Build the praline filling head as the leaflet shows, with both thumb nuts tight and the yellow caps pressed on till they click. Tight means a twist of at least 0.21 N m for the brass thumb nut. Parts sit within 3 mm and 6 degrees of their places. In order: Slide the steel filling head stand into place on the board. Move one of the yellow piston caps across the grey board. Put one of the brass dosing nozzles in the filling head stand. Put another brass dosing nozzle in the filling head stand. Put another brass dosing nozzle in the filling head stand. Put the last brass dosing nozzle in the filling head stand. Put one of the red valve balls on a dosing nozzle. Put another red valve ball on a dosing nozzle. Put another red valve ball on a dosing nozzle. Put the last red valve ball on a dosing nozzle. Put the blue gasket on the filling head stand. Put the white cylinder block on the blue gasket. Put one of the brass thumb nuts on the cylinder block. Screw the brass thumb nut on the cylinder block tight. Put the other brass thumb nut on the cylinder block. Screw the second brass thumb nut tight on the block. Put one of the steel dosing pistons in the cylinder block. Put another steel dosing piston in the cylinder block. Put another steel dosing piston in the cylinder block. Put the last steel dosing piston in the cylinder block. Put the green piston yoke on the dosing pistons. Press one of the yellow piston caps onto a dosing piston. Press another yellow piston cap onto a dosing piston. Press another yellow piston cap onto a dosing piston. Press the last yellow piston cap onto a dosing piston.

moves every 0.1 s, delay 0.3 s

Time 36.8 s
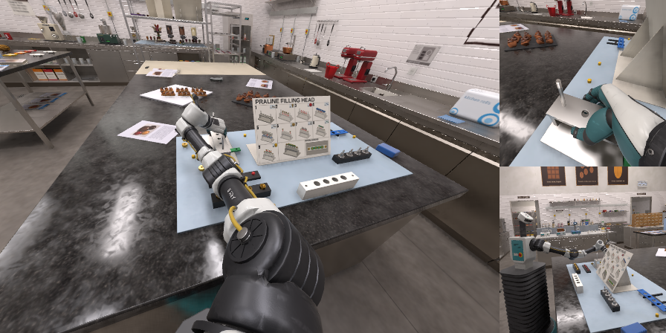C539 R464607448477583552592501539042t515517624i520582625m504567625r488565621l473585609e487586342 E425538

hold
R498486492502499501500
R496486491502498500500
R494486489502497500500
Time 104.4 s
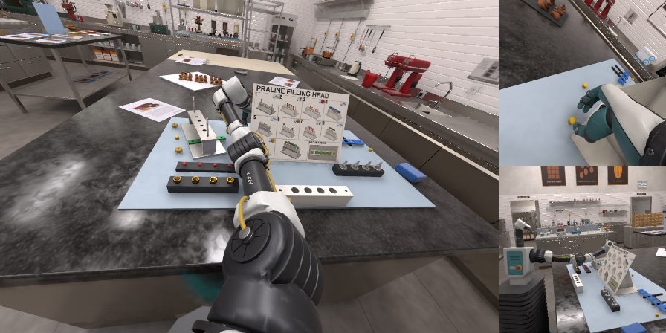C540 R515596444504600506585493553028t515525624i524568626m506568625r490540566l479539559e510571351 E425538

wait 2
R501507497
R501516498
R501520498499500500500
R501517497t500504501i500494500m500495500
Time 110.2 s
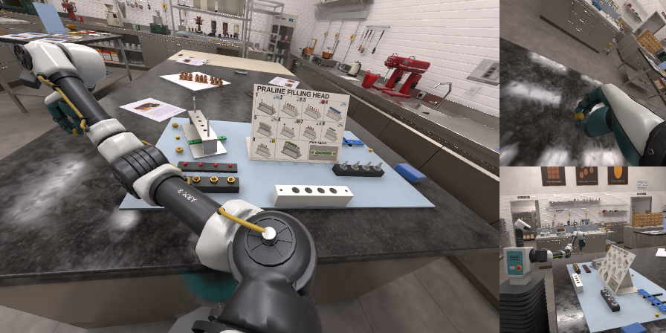C540 R372580364497600496401498514008t515534624i524557626m506557625r490543555l478542550e450570318 E425538

R480522464501485503500
R486522472500489502500
R492520481500493501500
R496515490500496501500
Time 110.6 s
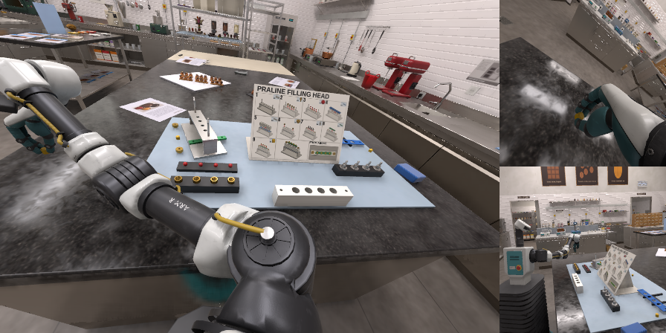C540 R362589347495600497401495489008t515534624i524557626m506557625r490543555l478542550e446574311 E425538

R499507495i497488495
hold
hold
hold
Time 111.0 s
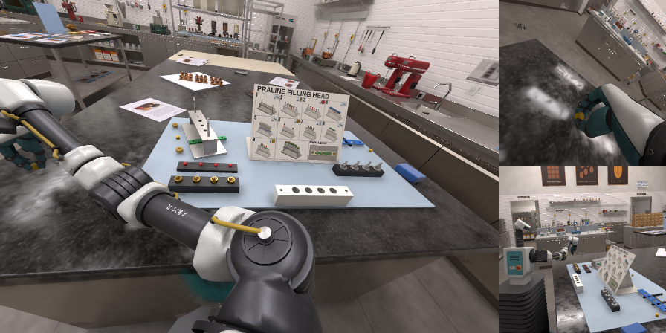C540 R359596342494600496402493482008t515534624i524557626m506557625r490543555l478542550e446577308 E425538

hold
hold
R502498499
R503498498
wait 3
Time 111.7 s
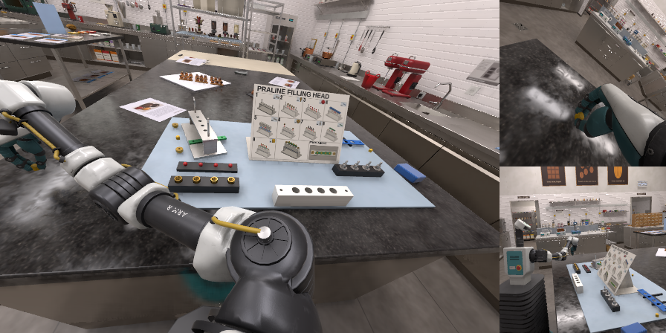C540 R359596342494600496402493482008t515534624i524556626m506557625r490543555l478542550e446578308 E425538

B500502497
B500508488
B500517476
B500526463
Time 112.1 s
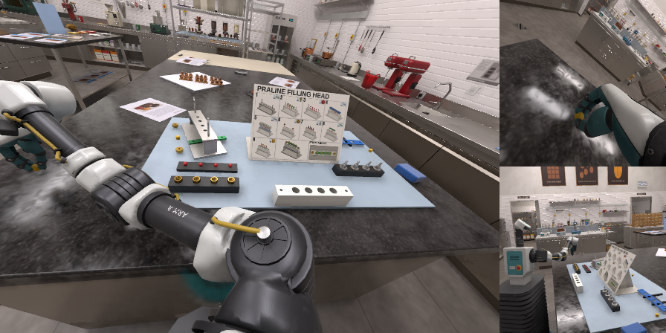C540 R359596342494600496402493482008t515534624i524556626m506557625r490543555l478542550e446578308 E425538

B500535451
B501542440
B502548432
B503553425
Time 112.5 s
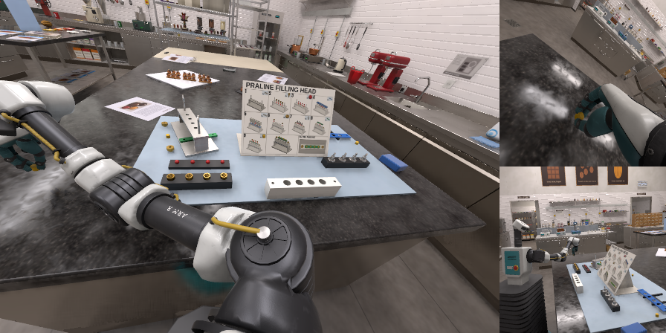C540 R359596341494600496402493482008t515534624i524556626m506557625r490543555l478542550e445578308 E425538

B503555421
B503557418
B502556420
B502555422
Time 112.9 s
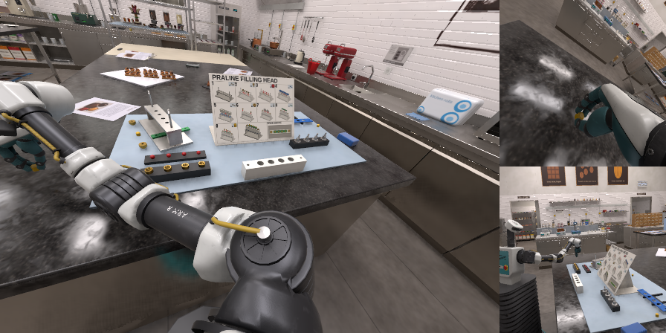C540 R359596342494600496402493482008t515534624i524556626m506557625r490543555l478542550e444578309 E425538

B502551427
B502546434
B501539445
B501532455
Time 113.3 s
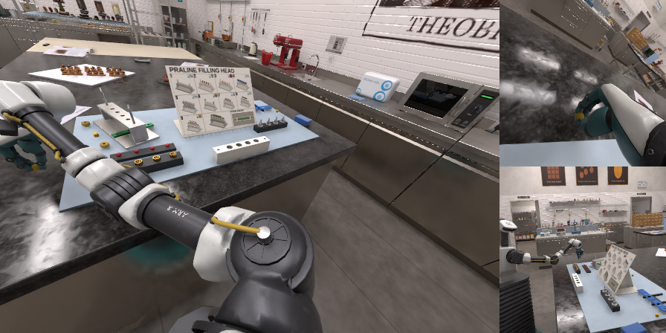C540 R359596343494600497402493482008t515534624i524556626m506557625r490543555l478542550e446578309 E425538

B500522468
B500513480
hold
hold
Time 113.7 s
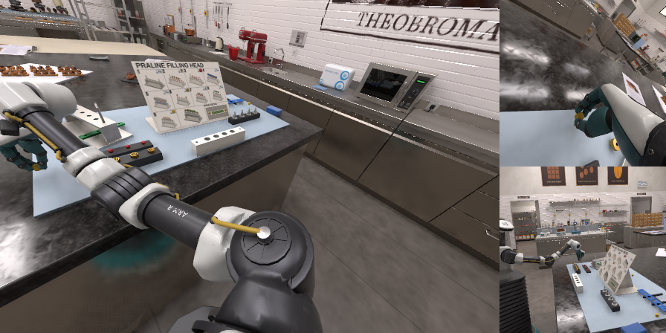C539 R359596343494600497402493482008t515534624i524556626m506557625r490543555l478542550e446578310 E425538

hold
hold
Rt502520493m500492497
R501497497
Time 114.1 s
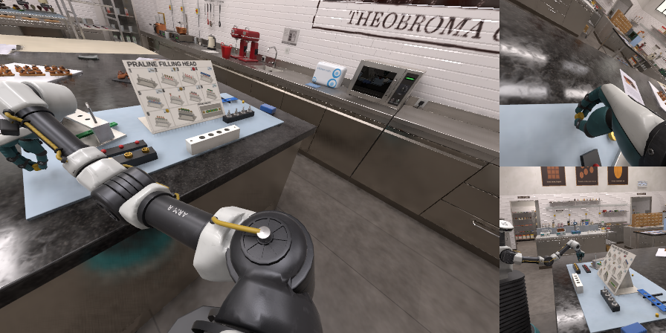C540 R359596343494600496402493482008t515534624i524556626m506557625r490543555l478542550e446578308 E425538

hold
hold
hold
R501498498 E514498
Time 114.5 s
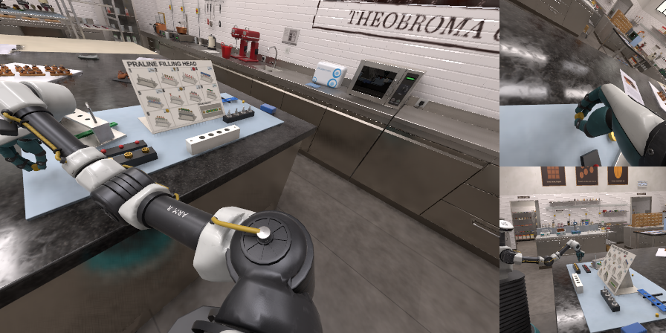C540 R359596342494600496402493482008t515534624i524556626m507557626r490543555l478542550e446578308 E425538

E541496
E576493
E605491
E619489
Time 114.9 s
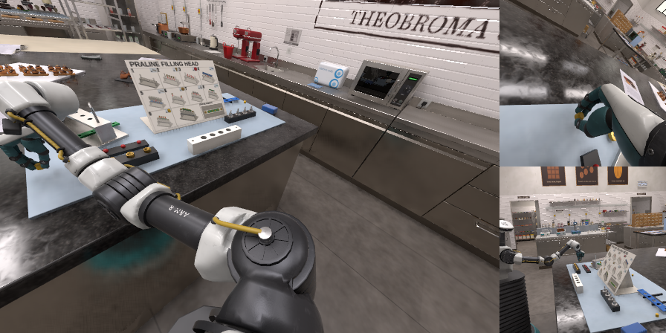C540 R365596349494600497401493487008t515534624i524556626m507557626r490543555l478542550e450578311 E428537

E614490
E590492
E555495
hold
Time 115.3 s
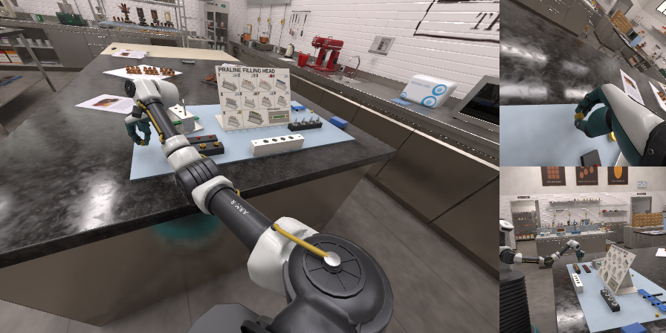C541 R430596395493600500405493531008t515534624i524556626m507557626r490543555l478542550e491578324 E454535

hold
hold
hold
hold
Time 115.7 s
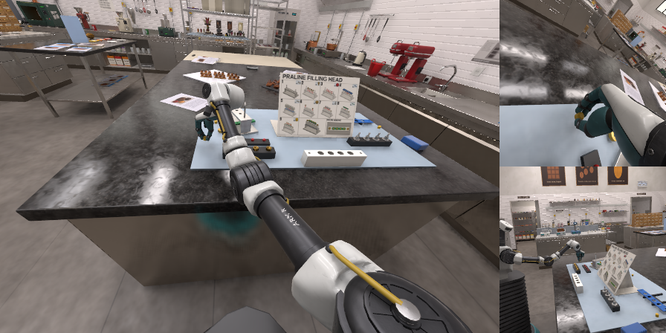C541 R463596406493600501413493548008t515534624i524556626m507557626r490543555l478542550e509578324 E464534

hold
R495500498m499491495
R490503498501499500500
R491506498
R496507498
R500505498
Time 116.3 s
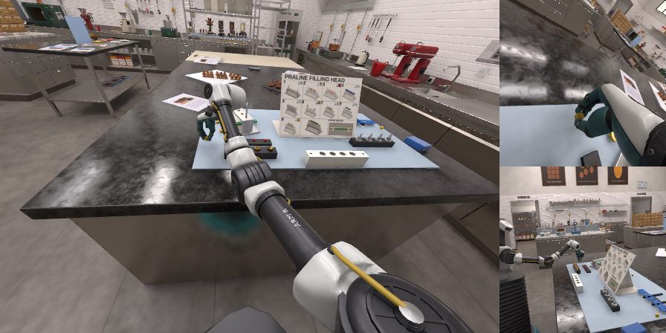C541 R462596406493600501413493548008t515534624i524556625m507557625r490543555l478542550e509578324 E465534

hold
hold
R500503498
R500508498
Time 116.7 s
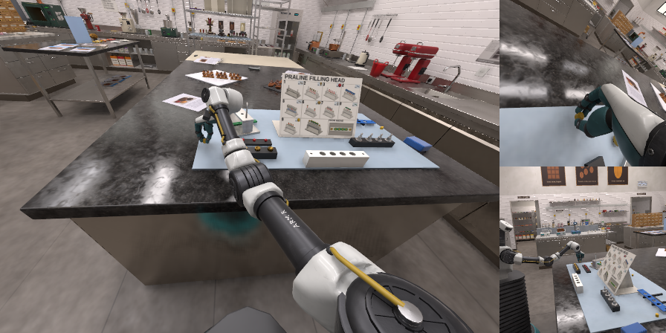C541 R461599406493600502412493547008t515534624i524556625m506557625r490543555l478542550e508579324 E465534

R500510498
R500507499
R500504499
R500503498
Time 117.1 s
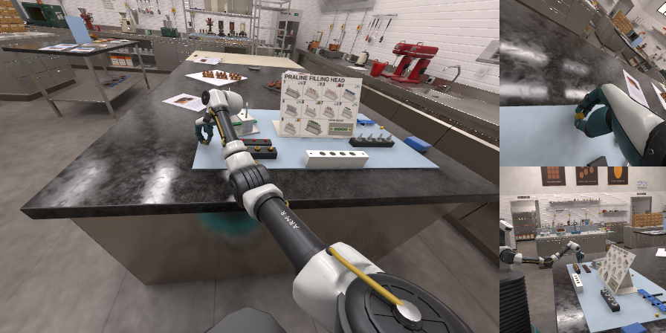C541 R461602406493600502412493547008t515534624i524556625m506557625r490543555l478542550e508580323 E465534

hold
hold
hold
Rt502515495i498491496m499494497
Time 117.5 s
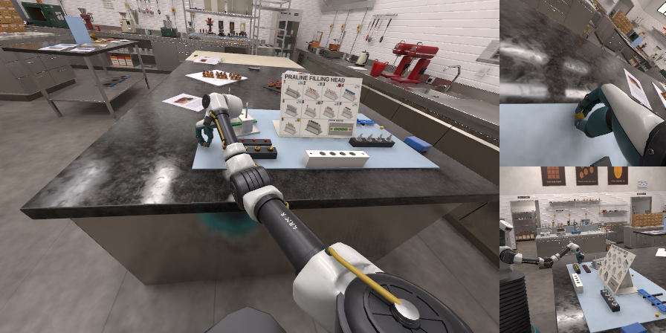C541 R461604406493600502412493548008t515534624i524556625m506557625r490543555l478542550e509581323 E465534

R500497498t501505499i499497499m500498499
Rt500499500i500501500m500501500
Rt500497500i500503500m501503500
Rt500496500i500505500m500505500
R500497498t500491500i500512500m500511500r500498504l500498504
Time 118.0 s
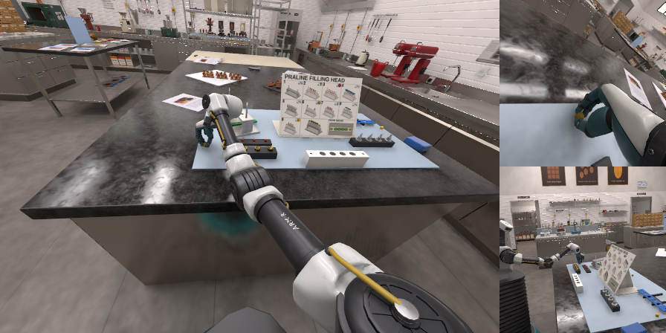C541 R461604406493600502412493548009t515533625i524557626m506557625r490543555l478542550e509581323 E465534

R500489498t500494500i500509500m500509500l500499503
R500482498i500505500m500505500r500498507l501498505
R500484498t500500499r500500504
Rt500501500r500500502l500500502
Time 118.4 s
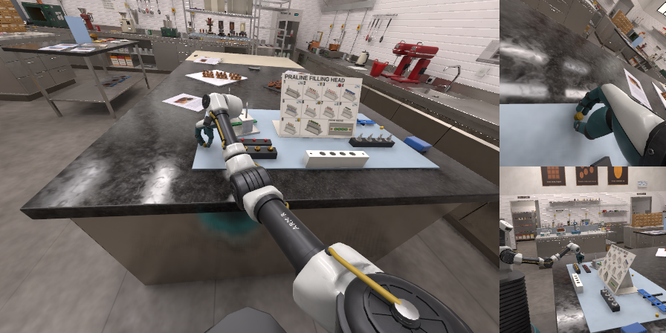C541 R461604406493600502412493548025t515526625i524566626m506566625r490542558l478541553e508581323 E465534

Rr500500502l500500502
hold
Rr500500502l500500502
Rt500499500i500502500m500499500
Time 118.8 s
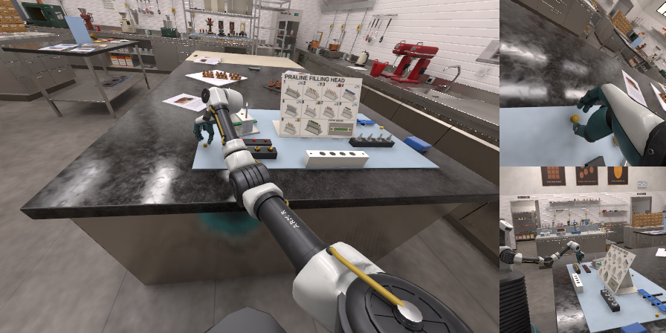C541 R461599406493600502412493548029t515525624i524569626m506569625r490541562l479539556e508579324 E465534

Rt500491501i499511502m499492496
Rt500478502i497524502m499479478
Rt500469499i495528499m499477462r500499501
Rt500473497i495524496m498488461l501500501
Rm500497475
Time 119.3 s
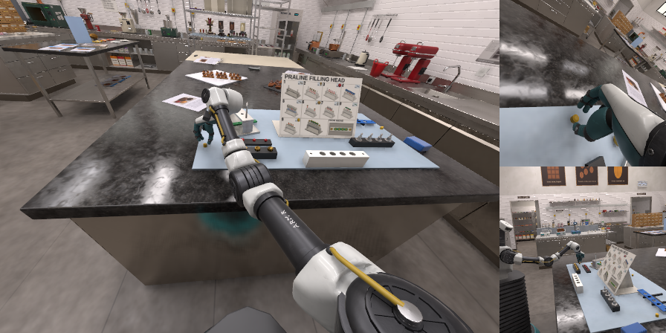C541 R461599406493600502412493548035t515520626i523576627m506563622r490541565l478540559e508579324 E465534

Rt500493498i495506498m501499489l501499501
Ri497501499m501499495
hold
R501493498t500515501i499490501
